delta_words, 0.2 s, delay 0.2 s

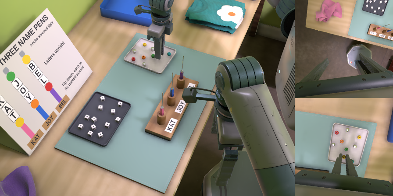R 46 1050 1099, 0 100 0, 42 0 91, 15. L 165 766 468, 0 100 0, 3 0 100, 128. Base. Camera 1098, 0 77 64, 100 0 0

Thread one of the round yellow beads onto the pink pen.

R left 2 up 87 near 95 ccw 1 close 3 L near 1 tipaway 0 B500500500
